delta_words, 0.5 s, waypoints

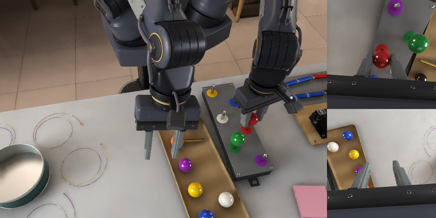R -6 482 257, -11 94 -31, -98 -16 -12, 45. L 228 577 402, 5 100 -3, -92 4 -38, 34. Camera 664, 0 80 60, 100 0 0

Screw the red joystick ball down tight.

R right 0 tipaway 0 L down 1 away 2 tipaway 4 cw 65 tipright 2 close 34
